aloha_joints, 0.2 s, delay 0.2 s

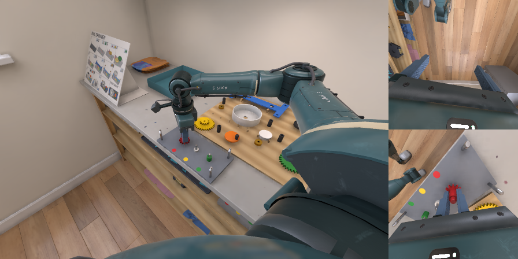R joints 83 55 -90 101 -95 85 -24, 465 -272 39, 0 0 -100, 94 -34 0, 17. L joints 110 77 -96 139 -77 95 -117, 289 269 150, 0 0 -100, 0 100 0, 110. Torso joints 343. Base. Head -36 42. Camera 97 -49 458, 60 -44 -67, -59 -81 0
[1.922, 1.336, -1.683, 2.430, -1.344, 1.658, -2.042, 1.00, 1.447, 0.961, -1.569, 1.756, -1.659, 1.488, -0.421, 0.15, 0.343, 0.000, 0.000, 0.000, -0.629, 0.730]

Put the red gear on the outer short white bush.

[1.922, 1.336, -1.683, 2.430, -1.344, 1.658, -2.042, 1.00, 1.447, 0.961, -1.568, 1.756, -1.659, 1.489, -0.412, 0.29, 0.343, 0.000, 0.000, 0.000, -0.628, 0.730]
